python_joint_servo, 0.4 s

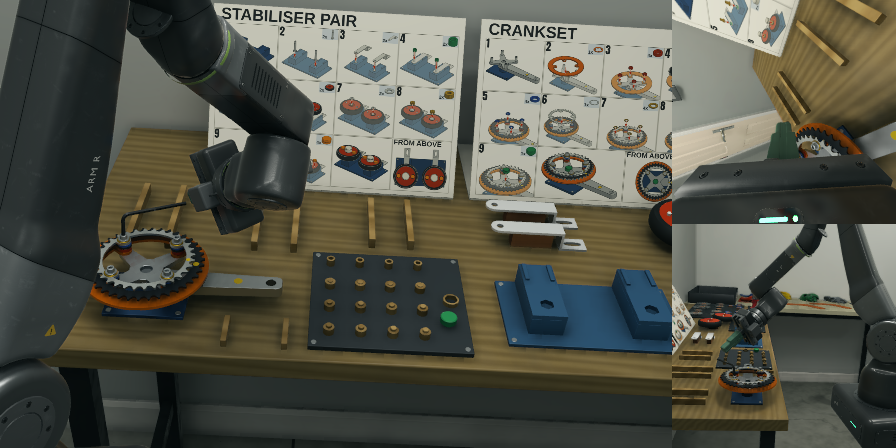R joints 40 35 98 74 54 -36, 505 -170 122, 70 43 -57, -45 -35 -82, 0. Torso joints 478. Base. Camera -441 -231 737, 81 -11 -57, -10 -99 5
arm.servo_j([0.695, 0.617, 1.718, 1.287, 0.943, -0.632])
arm.gripper.move(0.000)
torso.move(0.478)
base.move(0.000, 0.000, 0.000)

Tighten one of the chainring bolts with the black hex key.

arm.servo_j([0.688, 0.622, 1.739, 1.319, 0.945, -0.622])
arm.gripper.move(0.017)
